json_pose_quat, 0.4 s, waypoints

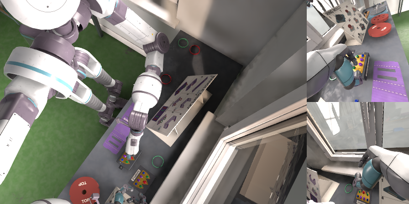R 461 -497 306, 19 68 -71, 97 -26 0, 12, tips 24 35 133, 26 81 135, 9 54 93. L 345 -311 69, -15 -3 -99, -27 96 1, 11, tips 24 -36 133, 26 -81 136, 9 -54 93. Camera 513 -391 1420, -9 26 -96, 96 29 -1
{"right": {"position": [0.461, -0.497, 0.306], "rotation": [0.232, -0.733, -0.562, -0.305], "gripper": 0.012, "thumb": [0.024, 0.035, 0.133], "index": [0.026, 0.081, 0.135], "middle": [0.009, 0.054, 0.093]}, "left": {"position": [0.345, -0.311, 0.069], "rotation": [0.075, 0.134, -0.988, 0.006], "gripper": 0.011, "thumb": [0.024, -0.036, 0.133], "index": [0.026, -0.081, 0.136], "middle": [0.009, -0.054, 0.093]}}

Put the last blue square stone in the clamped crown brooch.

{"right": {"thumb": [0.024, 0.036, 0.133], "index": [0.026, 0.081, 0.136]}, "left": {"position": [0.346, -0.280, 0.067], "rotation": [0.059, 0.353, -0.934, 0.018]}}
